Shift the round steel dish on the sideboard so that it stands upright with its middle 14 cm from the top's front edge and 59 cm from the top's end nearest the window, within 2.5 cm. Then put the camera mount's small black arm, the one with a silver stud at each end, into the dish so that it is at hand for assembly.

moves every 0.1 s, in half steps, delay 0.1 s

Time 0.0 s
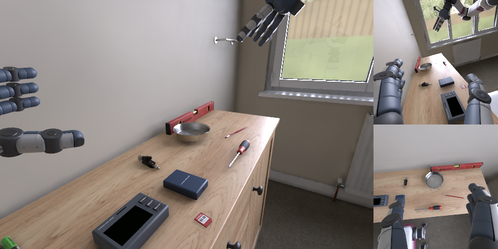C520 R546488404448576538556497583126t500425645i523574647m500574647r477574647e651470387 L451515310564507576572529437126t500576645i523426647m500426647r477426647e452461216

hold
Rt500498499i500503499m500503499r500503499
Rt500490494i500510495m500510495r500510495
Rt500480487i500520489m500520489r500520489
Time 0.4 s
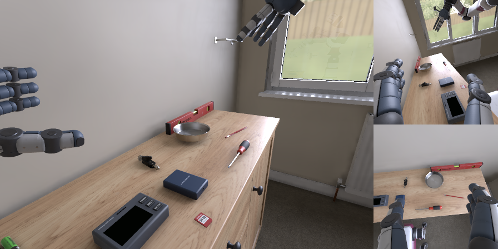C520 R546488404448576538556497583126t500423644i523576646m500576646r477576646e651470387 L451515310564507576572529437126t500576645i523426647m500426647r477426647e452461216

Rt500476482i500524484m500524484r500524484
Rt500480484i500520486m500520486r500520486
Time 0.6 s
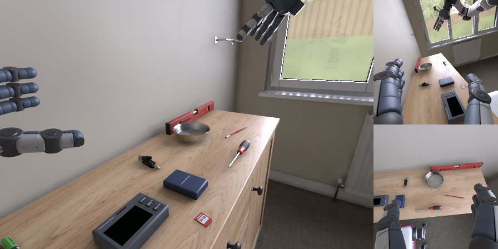C520 R546488404448576538556497583126t500410636i523590638m500590638r477590638e651470387 L451515310564507576572529437126t500576645i523426647m500426647r477426647e452461216

hold
hold
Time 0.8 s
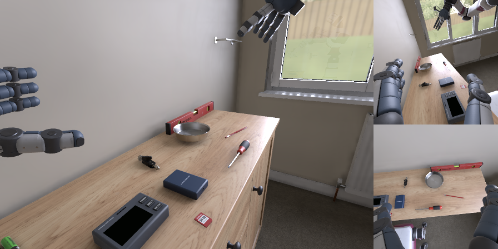C520 R546488404448576538556497583126t500401628i523600630m500600630r477600630e651470387 L451515310564507576572529437126t500576645i523426647m500426647r477426647e452461216

hold
R499502502t500501501
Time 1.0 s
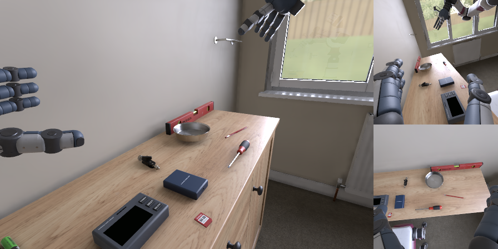C520 R546488404448576538556497583126t500398626i523602629m500602629r477602629e651470387 L451515310564507576572529437126t500576645i523426647m500426647r477426647e452461216

R491516506498498499500t500502502i500499500m500499500r500499500
R482534511500496497500t500509507i500496503m500496503r500496503
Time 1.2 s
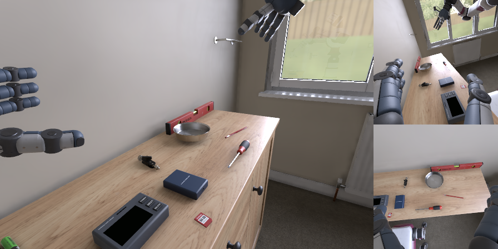C520 R545490405448577537555497584126t500400627i523601629m500601629r477601629e651470387 L451515310564507576572530437126t500576645i523426647m500426647r477426647e452461216

R470552520498494496500t500503502i500499501m500499501r500499501
R463564525496492495500t500511507i500495504m500495504r500495504
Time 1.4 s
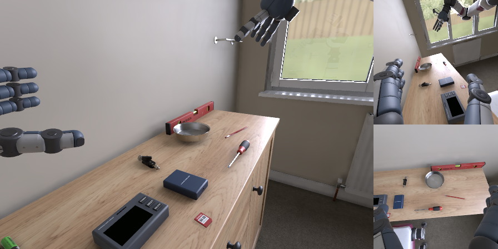C520 R542494406448578536553497584126t500403630i523599631m500599631r477599631e650469388 L451515310564507576572529437126t500576645i523426647m500426647r477426647e452461216

R458574529496490495500t500498499i500498501m500498501r500498501
R454580531496488492500t500503503i500498501m500498501r500498501
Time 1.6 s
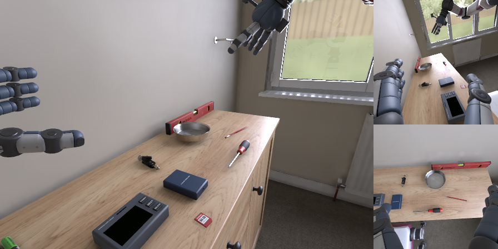C520 R538502409449579533550497586126t500406632i523597632m500597632r477597632e647466390 L451515310564507576572529437126t500576645i523426647m500426647r477426647e452461216

R451584531494486491500t500508506i500496503m500496503r500496503
R450584532494484491500t500497497i500501499m500501499r500501499
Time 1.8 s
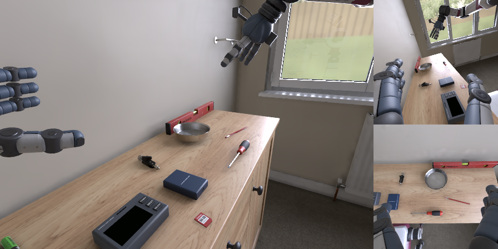C520 R533511412450582528546497589126t500406632i523597633m500597633r477597633e641462393 L451515310564507576572529437126t500576645i523426647m500426647r477426647e452461216

R451584531494482491500t500495496
R453582532496482489500
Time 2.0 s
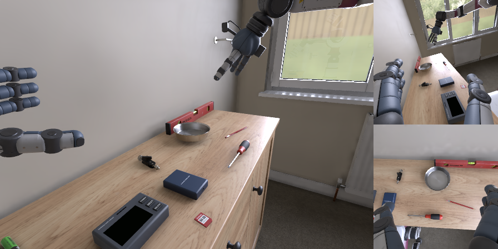C520 R527520416452584523540497592126t500406632i523597633m500597633r477597633e634459397 L451515310564507576572529437126t500576645i523426647m500426647r477426647e452461216

R453582532496484489500
R450582532494484491500
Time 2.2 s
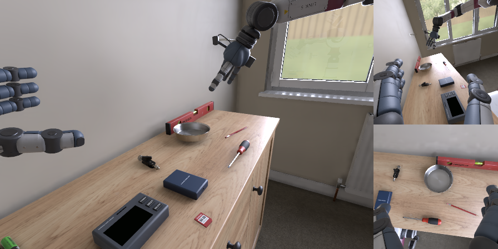C520 R522529419454587519534497594126t500402629i523598632m500598632r477598632e625456399 L451515310564507576572530437126t500576645i523426647m500426647r477426647e452461216

R450584532494486491500
R450584532494486491500
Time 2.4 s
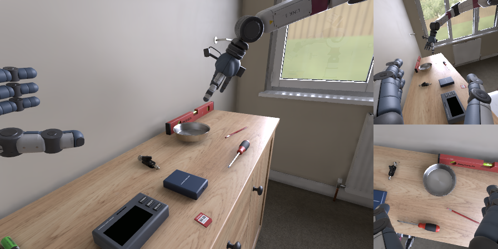C520 R517538422456589514529499596126t500402629i523598631m500598631r477598631e615455401 L451515310564507576572529437126t500576645i523426647m500426647r477426647e452461216

R453580529496488492500e412522511 Le500502500
R457572527498490496500
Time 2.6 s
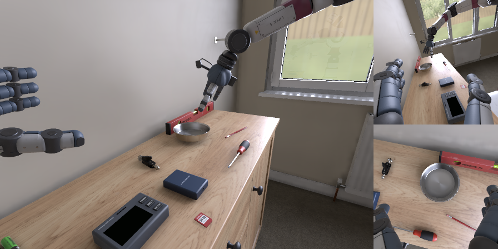C520 R512547425459591511524499597126t500402629i523598631m500598631r477598631e605457403 L451515310564507576572529437126t500576645i523426647m500426647r477426647e452461216

R463562525500494497500
R469552521498496499500
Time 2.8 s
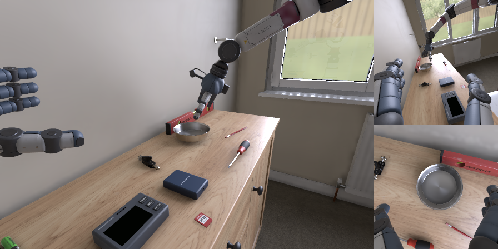C520 R508554428460591509521500598126t500402629i523598631m500598631r477598631e597460403 L451515310564507576572529437126t500576645i523426647m500426647r477426647e452461216

R475540513
R483528509
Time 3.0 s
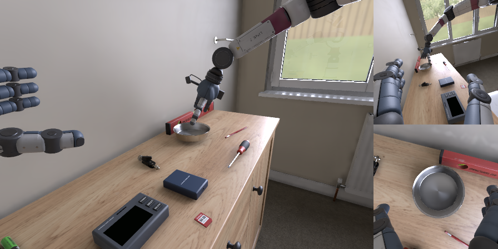C520 R505558429460591508520501598126t500402629i523598631m500598631r477598631e593464402 L451515310564507576572529437126t500576645i523426647m500426647r477426647e452461216

R492514507
hold
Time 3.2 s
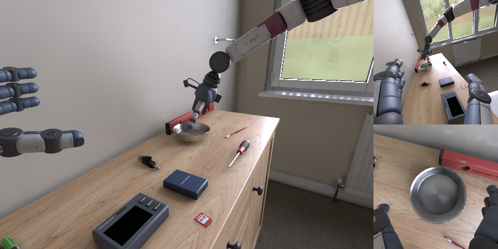C520 R504560430460591508521500598126t500402629i523598631m500598631r477598631e591465402 L451515310564507576572529437126t500576645i523426647m500426647r477426647e452461216

hold
hold
R496514502501500498500t500502502i500499501m500499501r500499501
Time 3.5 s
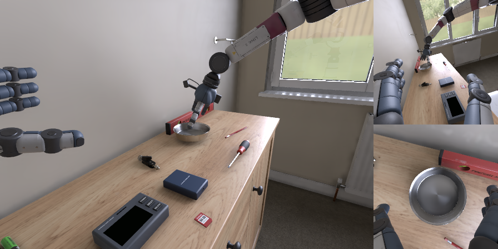C520 R504560430460591508521500598126t500402629i523598631m500598631r477598631e591465402 L451515310564507576572529437126t500576645i523426647m500426647r477426647e452461216

R492530507t500507505i500496503m500496503r500496503
R492544507t500503502i500498501m500498501r500498501
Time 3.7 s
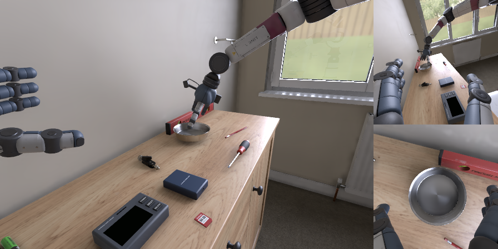C520 R504562430460591508521500598126t500402629i523598632m500598632r477598632e589467402 L452515309564507576572530437126t500576645i523426647m500426647r477426647e452461216

R494546505t500508505i500496503m500496503r500496503
R496536502t500505504i500494503m500494503r500494503
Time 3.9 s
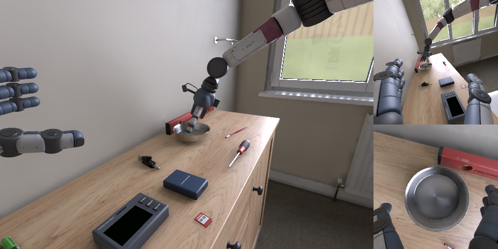C520 R503567431461592508520500598126t500406632i523595633m500595633r477595633e587470401 L451515310564507576572529437126t500576645i523426647m500426647r477426647e452461216

R497522500t500509507i500489507m500489507r500489507
R499512502t500508506
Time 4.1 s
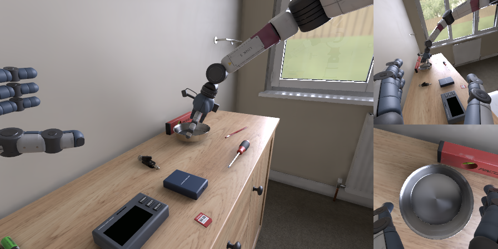C520 R503570431461591508520500598126t500409634i523592635m500592635r477592635e585472401 L451515310564507576572529437126t500576645i523426647m500426647r477426647e452461216

Rt500509506i500488508m500488508r500488508
Rt500509506i500488507m500488507r500488507
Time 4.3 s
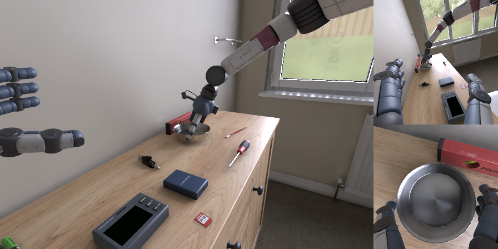C520 R502571431460591509521500598126t500414638i523586639m500586639r477586639e585472400 L451515310564507576572529437126t500576645i523426647m500426647r477426647e452461216

Rt500496498i500488506m500488506r500488506
Ri500488504m500501499r500501499
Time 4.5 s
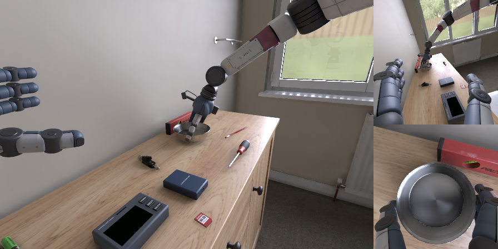C520 R502571431460591509521500598126t500415639i523579644m500582642r477581643e585472400 L451515309564507576572530437126t500576645i523426647m500426647r477426647e452461216

Rt500506503i500501500m500498501r500498501
Rt500521510i500499501m500494503r500495502
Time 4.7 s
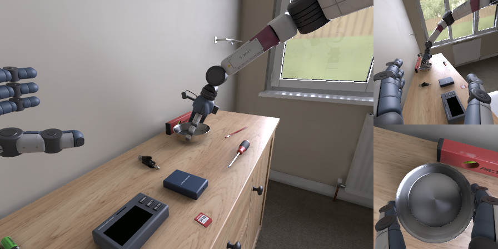C520 R502571431460591509521500598126t500411637i523575645m500580643r477580643e585472400 L451515310564507576572529437126t500576645i523426647m500426647r477426647e452461216

Rt500534513i500493503m500485506r500485506
R500500500t500534511i500486504m500482506r500483506
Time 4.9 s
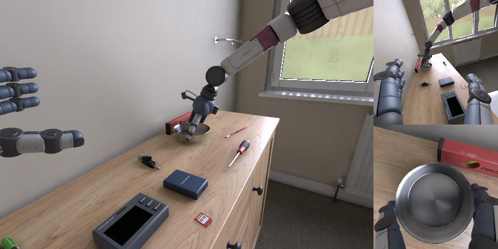C520 R502571431460591509521500598126t500415639i523577645m500581643r477580643e585472400 L451515309564507576572530437126t500576645i523426647m500426647r477426647e452461216

R500492500i500485505m500480507r500482506
R500482500t500531510i500485505
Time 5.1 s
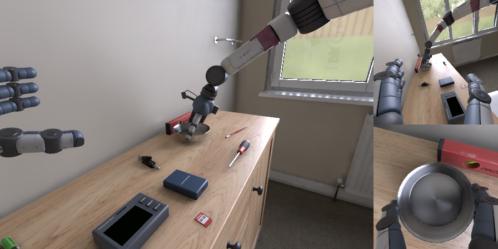C520 R502571431460591508521500598126t500417640i523577645m500581643r477579643e586472401 L451515310564507576572529437126t500576645i523426647m500426647r477426647e452461216

R500460497m500480507
R500444493r500485506
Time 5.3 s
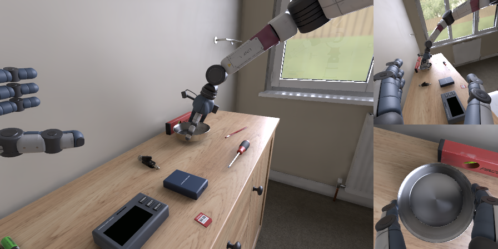C520 R502569431460591508521500598126t500417640i523576645m500580643r477578643e587469401 L451515310564507576572529437126t500576645i523426647m500426647r477426647e452461216

R503450480
R503468470
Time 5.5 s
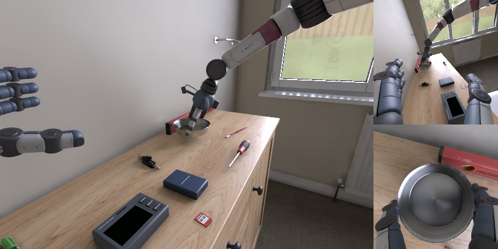C520 R502563430460591509521500598126t500417640i523576645m500580643r477578643e589465402 L451515310564507576572529437126t500576645i523426647m500426647r477426647e452461216

R504486478
R502494491
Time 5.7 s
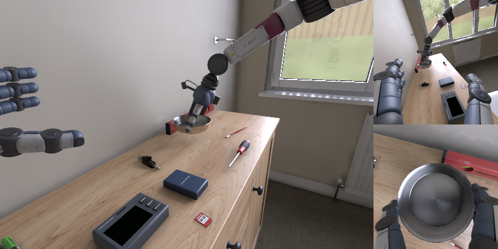C520 R503560427460591509521500598126t500417640i523576645m500580643r477578643e590463402 L451515310564507576572529437126t500576645i523426647m500426647r477426647e452461216

R501498498500500500500
hold
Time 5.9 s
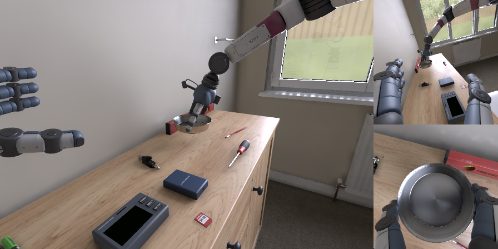C520 R503560426460591509521500598126t500417640i523576645m500580643r477578643e590463402 L451515310564507576572529437126t500576645i523426647m500426647r477426647e452461216

hold
R503498482500496500500
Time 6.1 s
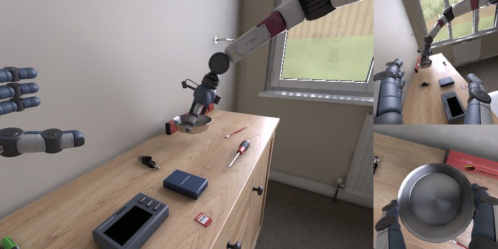C520 R503560426460591509521499598126t500417640i523576645m500580643r477578643e590463402 L451515310564507576572529437126t500576645i523426647m500426647r477426647e452461216

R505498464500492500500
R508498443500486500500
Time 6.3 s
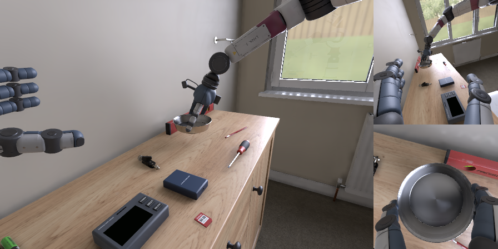C520 R504560424460591508519499598126t500417640i523576645m500580643r477578643e591463402 L451515310564507576572529437126t500576645i523426647m500426647r477426647e452461216

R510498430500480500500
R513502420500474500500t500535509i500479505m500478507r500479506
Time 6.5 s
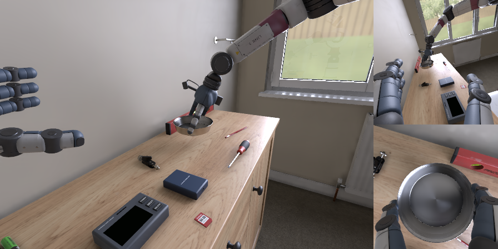C520 R504560418460591506513499599123t500431646i523568648m500572646r477570647e593461402 L451515310564507576572529437126t500576645i523426647m500426647r477426647e452461216

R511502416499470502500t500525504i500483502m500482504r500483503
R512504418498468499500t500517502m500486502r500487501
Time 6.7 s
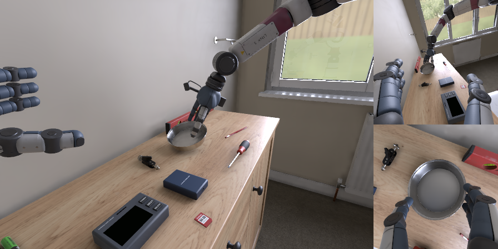C520 R506560409459591503503499600097t500448650i523560650m500562649r477560650e595460402 L451515310564507576572529437126t500576645i523426647m500426647r477426647e452461216

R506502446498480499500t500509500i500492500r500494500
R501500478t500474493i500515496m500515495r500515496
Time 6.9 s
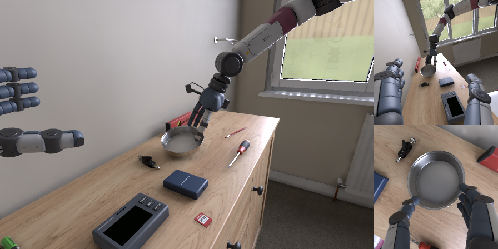C520 R507560401459591498493499600078t500458652i523552650m500554651r477551651e595460402 L452515310564507576572529437126t500576645i523426647m500426647r477426647e452461216

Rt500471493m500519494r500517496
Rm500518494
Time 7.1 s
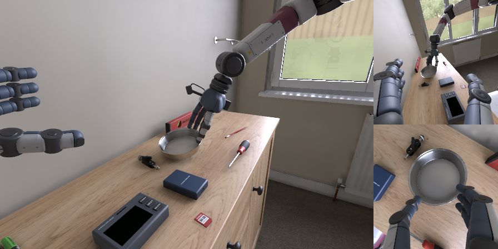C520 R507560399459591497492499600093t500449650i523557649m500559649r477558649e596460402 L451515310564507576572529437126t500576645i523426647m500426647r477426647e452461216

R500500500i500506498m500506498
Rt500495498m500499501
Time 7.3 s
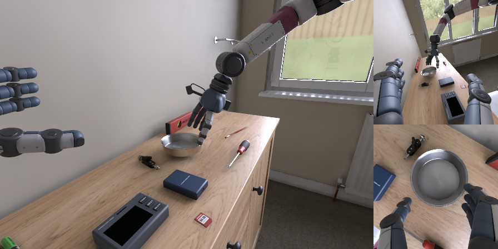C520 R507560399459591497492499600119t500434646i523567647m500571645r477566647e596460402 L451515310564507576572529437126t500576645i523426647m500426647r477426647e452461216

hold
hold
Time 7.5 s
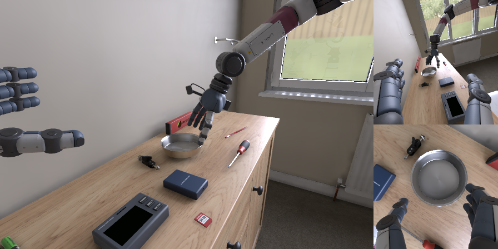C520 R507560399459591497492500600120t500432646i523568646m500570646r477567647e596460402 L451515310564507576572529437126t500576645i523426647m500426647r477426647e452461216

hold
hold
